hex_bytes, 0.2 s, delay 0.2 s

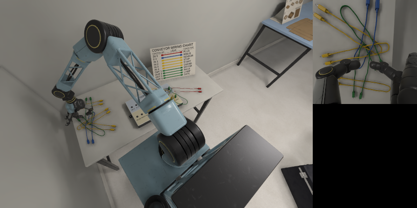R -538 891 456, 6 99 -12, -91 1 -41, 23, tips 0 -24 158, 30 121 160, 0 22 160, -30 125 157. Base. Head -37 58. Camera 970, 0 85 53, 100 0 0

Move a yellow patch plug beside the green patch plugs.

7CD72A7FB7C07DEA02D99800800800800800800800800800800800800800800800800800
